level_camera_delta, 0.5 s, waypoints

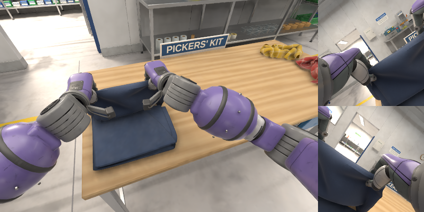R -36 325 448, -22 81 55, -31 -59 75, 3, tips 15 29 124, 21 48 125, 5 47 126, -12 48 122. L -218 325 387, -14 81 57, 20 58 -79, 5, tips 15 -28 124, 21 -47 125, 3 -47 126, -13 -48 122. Base. Head -19 45. Camera 1291, 0 71 71, 100 0 0

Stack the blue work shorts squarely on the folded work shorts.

R534569398524500510497t505540481i497477487m500488493r500500500 L534569398526500506495t505461483i496523487m503512493r500501499 B500500500
